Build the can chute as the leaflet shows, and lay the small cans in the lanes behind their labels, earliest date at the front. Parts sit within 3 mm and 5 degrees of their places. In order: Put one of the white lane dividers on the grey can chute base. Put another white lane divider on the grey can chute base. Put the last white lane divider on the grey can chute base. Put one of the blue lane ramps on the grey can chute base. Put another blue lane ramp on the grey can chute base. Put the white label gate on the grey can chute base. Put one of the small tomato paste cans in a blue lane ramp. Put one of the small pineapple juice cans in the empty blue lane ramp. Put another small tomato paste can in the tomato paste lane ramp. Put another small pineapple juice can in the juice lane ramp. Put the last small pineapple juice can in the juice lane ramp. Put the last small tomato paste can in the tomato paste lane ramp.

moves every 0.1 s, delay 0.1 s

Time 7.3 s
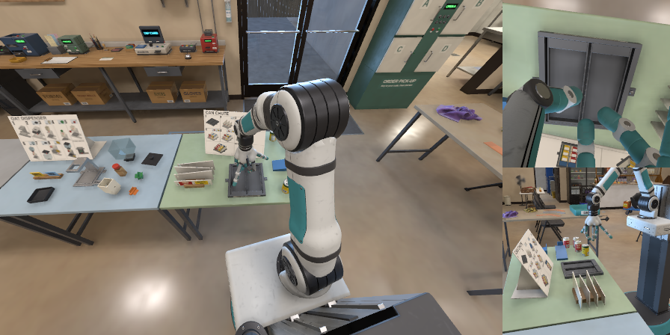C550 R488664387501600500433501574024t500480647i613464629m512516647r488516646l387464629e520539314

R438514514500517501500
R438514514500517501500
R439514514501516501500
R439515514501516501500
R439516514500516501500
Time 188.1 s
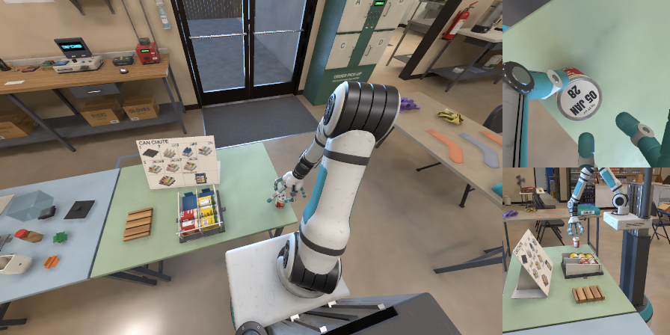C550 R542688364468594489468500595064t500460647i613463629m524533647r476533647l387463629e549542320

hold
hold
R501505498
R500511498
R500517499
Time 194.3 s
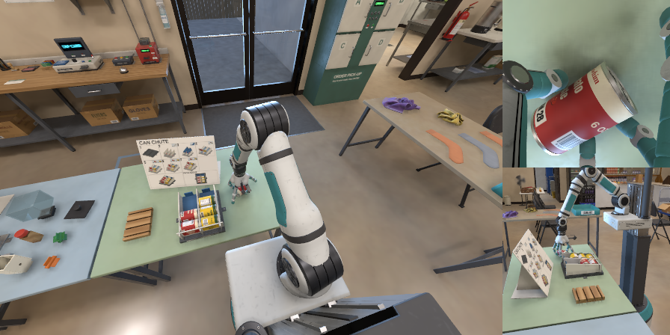C550 R485709386500600501425500566066t500459647i603467637m523533646r477534647l398467638e509560336

R502499499t500501500i509497493r500499500
Ri505498496l496499496
Ri502499498l496499496
Rl494498494
hold
Rt500501500m500499500r500499500l495499496
Rt500504500m498496500r502496500
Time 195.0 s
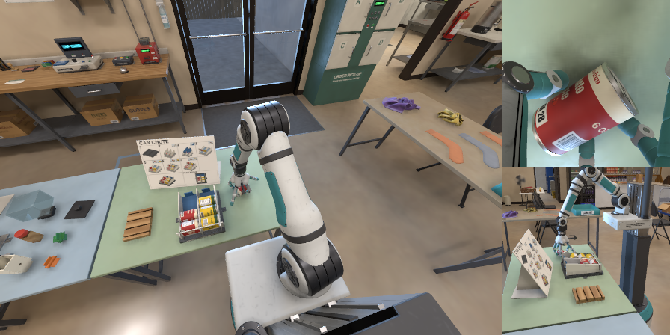C550 R485709385500600501425500566065t500460647i611464631m524533647r477533647l390464632e509560336

Rt500508500m496493500r504494500l497499497
R501500499t500510500m494491500r506492500
Rt500501500m499499500r500499500
Rt500504498m498497498r501497498l501500501
Rt500509496i498501502m497494497r502494497l505502505
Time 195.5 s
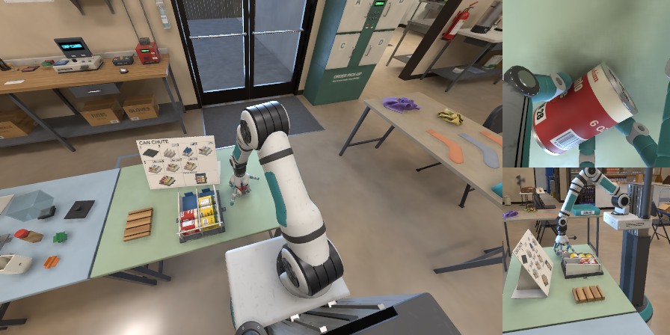C550 R485709385500600501425500566057t500463647i611464631m521530647r479530647l387463629e509560336

Rt500512496i494502505m496492497r504492497l506502505
Rt500511496i492503507l506502505
R501492500t500512496m496492497r504492498l506502505
R500483500i494502505m497492497r503492498l506502505
R496472497500495500500l506502505
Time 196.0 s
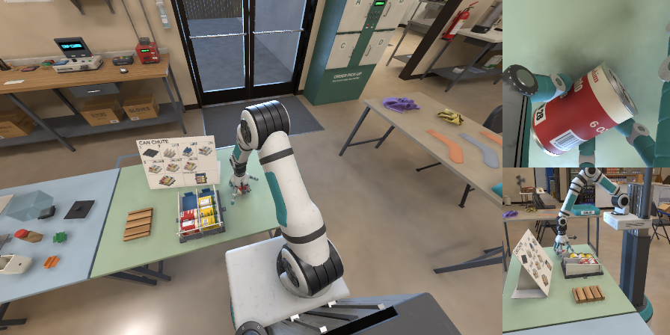C550 R485708385500600501425500566055t500464647i604466637m520529647r480530646l395466636e509560335

R490465494500487500500
R483465492500480500500
R477470489499474500500
R474476488499471500500t500511496i499500501m498491497r502491497
R473480488500470500500
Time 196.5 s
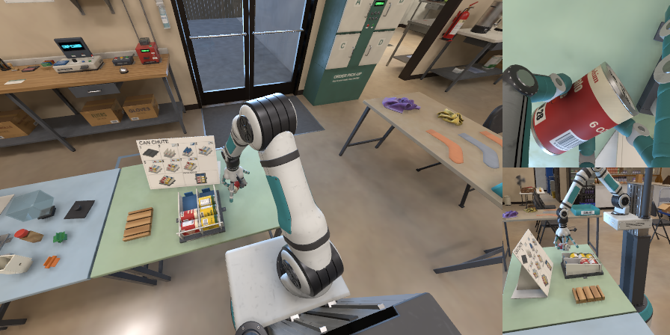C550 R475691381500600500405500532055t500464647i601467639m520529646r479530647l400468640e508550324

R473482488500470500500
R473484487500469501500
R473486487500469501500
R473487487500470500500
R473488488499470500500
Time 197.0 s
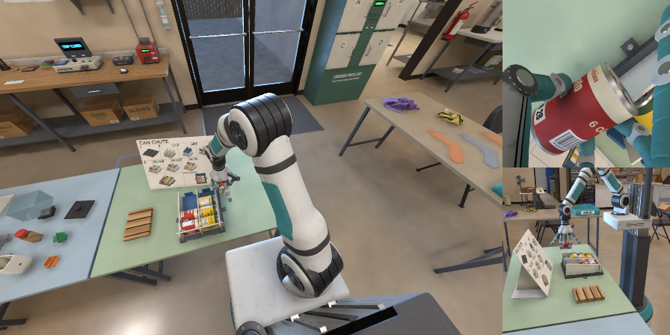C550 R460683375500600500403500476055t500464647i598468641m520529646r479529646l400468640e504547318

R473489488499469500500
R474490487500469500500
R474491487500470501500
R473492487500470501500
R473493487500470500500i501500499m499491498r501491498
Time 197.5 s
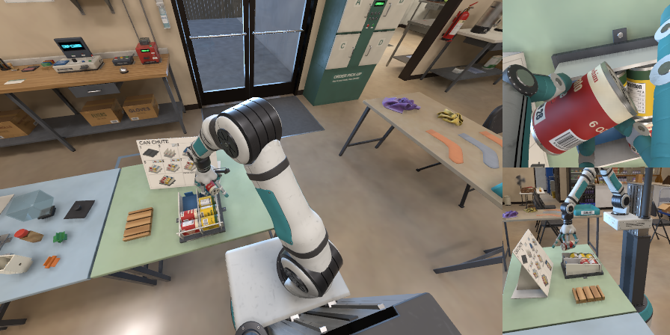C550 R447679369500600500427500431055t500464647i598468641m520529646r479529646l400468640e500547315

R473493487500470500500
R473494488500470501500
R473495488500469501500
R474497487500469500500
R474498487500470500500
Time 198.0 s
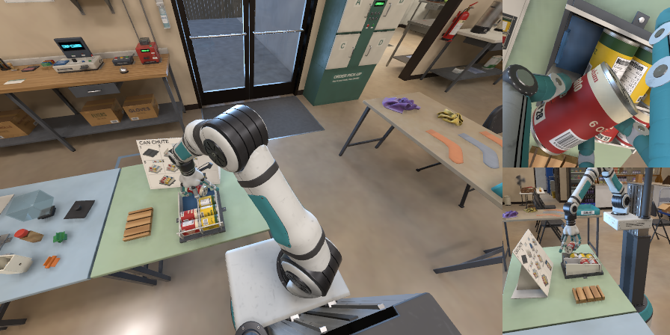C550 R430677362500600500482500402055t500464647i595469643m520528647r479529647l400468640e492550311

R474500488500472501500
R478503489500475501500
R483506491500480501500
R489509494500487500500
R495513497500493500500
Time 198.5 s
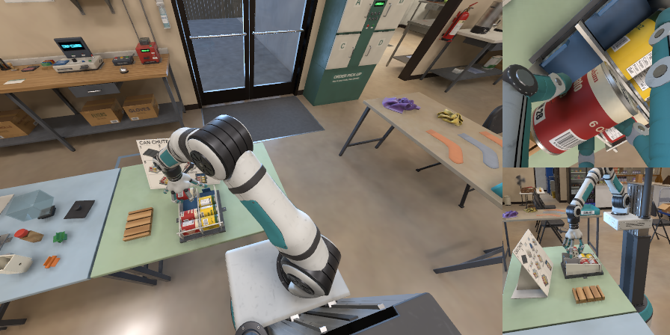C550 R419680357501600500523499403055t500464647i595469643m520528647r479529647l400468640e485555311

R499511499m500491497r500490497
hold
hold
hold
hold
R501501500500500501500
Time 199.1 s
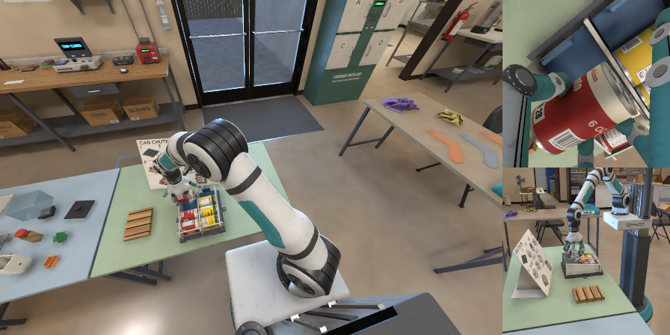C550 R418683357500600500525499403055t500463647i595469643m520528646r479528646l400468640e484557311

R501503500500501502500
R502506499
R502509499t500513495m501491498
R501513499
R500515500
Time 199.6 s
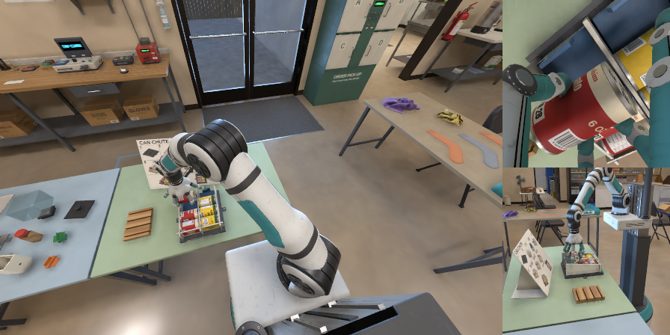C550 R419686357499600499524500403055t500463647i595469643m520528646r479528646l400468640e483558312

R501515500
R502515499
R501513499
R501511499
R501507499
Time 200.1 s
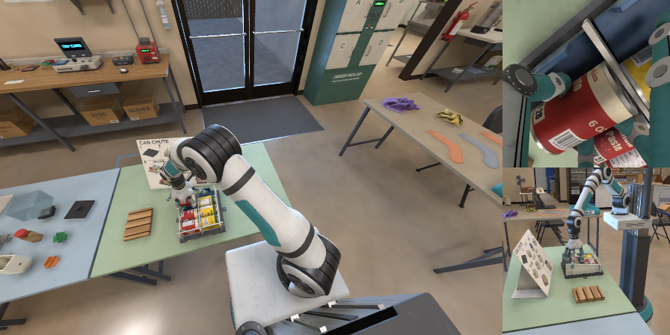C550 R418695357499600499525500403055t500463647i595469643m521528646r479528646l400468640e480563314

R501504499
hold
R502499500
hold
hold
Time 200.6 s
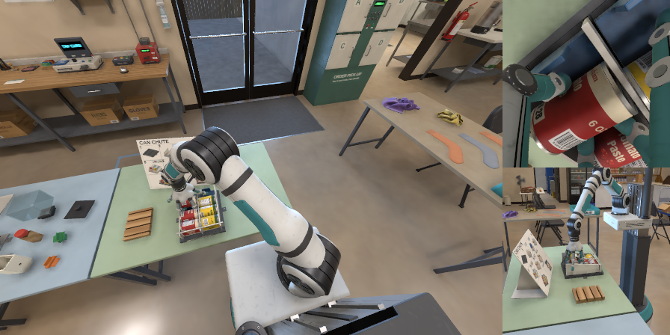C550 R419698357499600499525500403055t500463647i595469643m521528646r479528646l400468640e479564315

R501500499t500510497i504499498m500494499r500494499
Rt500503499i501500499m500498500r500498500
Rt500499500i499500500m501500500r499500500
Rr499500500
Rt500499500i500500501m501501500
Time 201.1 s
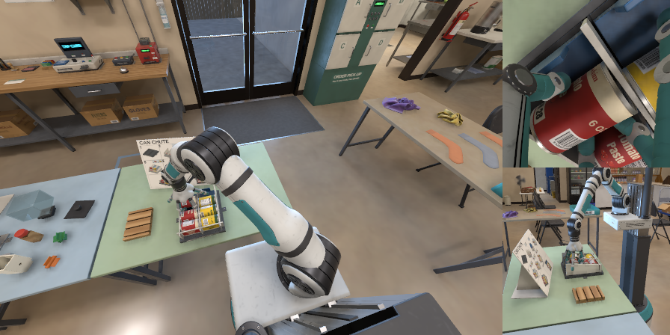C550 R419698357499600500525500403057t500462647i595469643m521529647r479530647l400468640e479564315

Rt500499500i501500500r499500500
Rt500497500i504499498m503504500r498502500l498499498
R501498500t500496499r497502499
R501490500m504504499r497502499
R501480500t500495500m503504499r499501499
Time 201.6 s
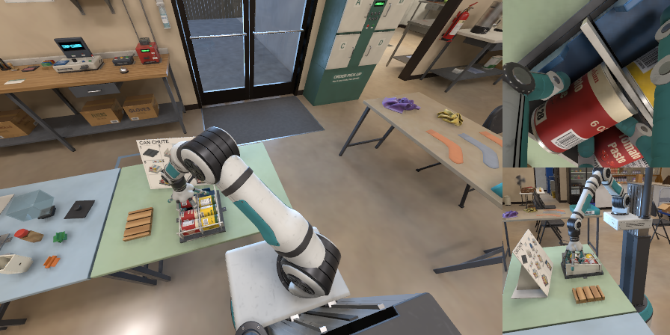C550 R419697357499600500525500403064t500459646i598468641m524532647r476532646l402468641e480563315

R501470499t500499501m501501500
R502463500i503499498m499500500r501500500l495499496
R508458508500501500500t500502500i507498495l492498494
R515456518500504499500i509497493r500500501
R523457528500507499500i508497493l488496491
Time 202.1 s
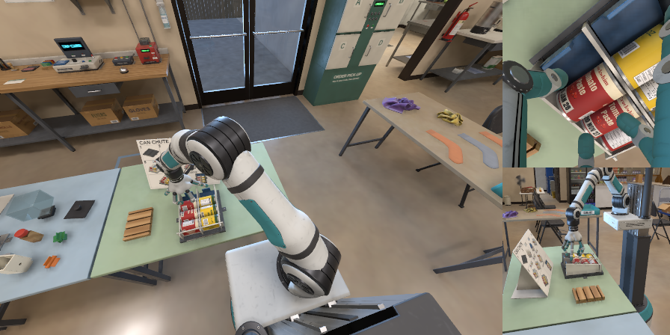C550 R421678361499600500522500402065t500459647i604466637m524533646r476533646l400468640e488554312

R529458535500508499500i507497494
R533462539500509500500i507498494
R534467541500510500500i507498494l496498497
R533476538500509499500i504499496l496499497
R528485533500507499500l496499496
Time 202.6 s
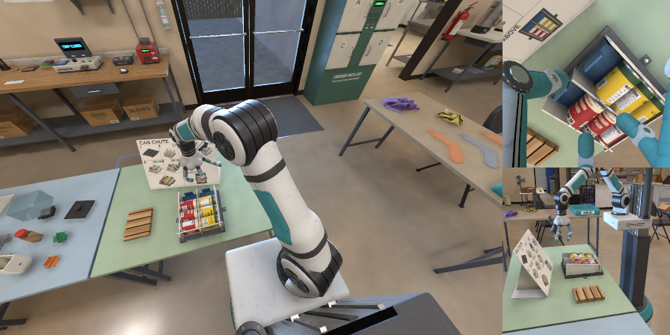C550 R438660381499600500506500400065t500459647i612464630m524533646r476533647l391465633e499548315

R520498523500505499500l496499496
R511506513501503499500
R505506504i501500499
R502502500
hold
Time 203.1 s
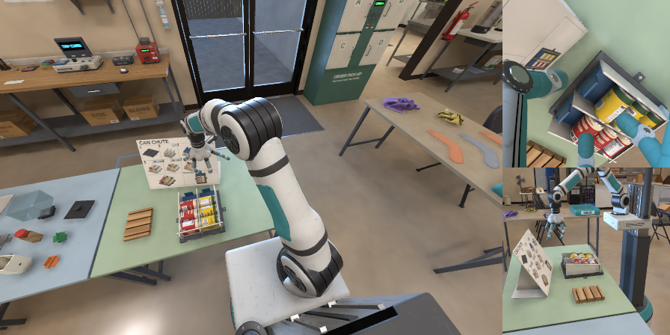C550 R443661388500600500501500400065t500459647i612464629m524533646r476533647l390465632e501549318

hold
hold
hold
hold
hold
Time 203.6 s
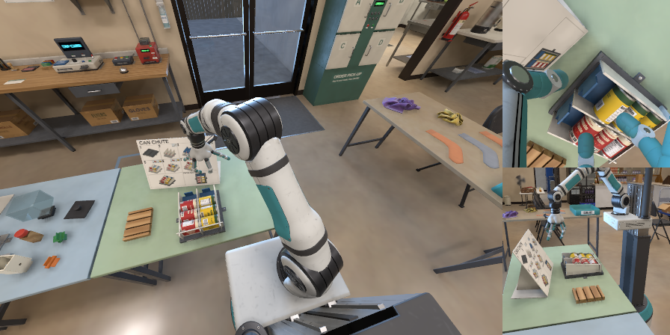C550 R443661388500600500501500400065t500459647i613464629m524533646r476533647l390465632e500550318

hold
hold
hold
hold
hold
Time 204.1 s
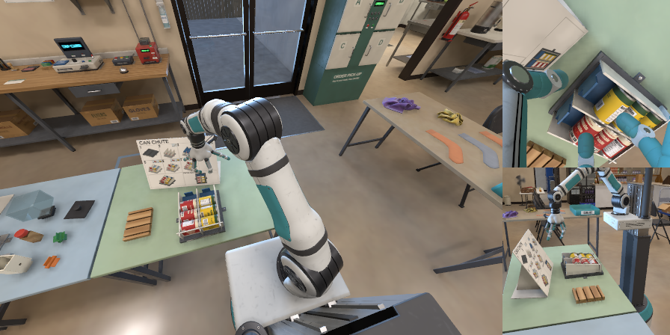C550 R443661388500600500501500400065t500459647i613464629m524533646r476533647l390465632e500549318

done
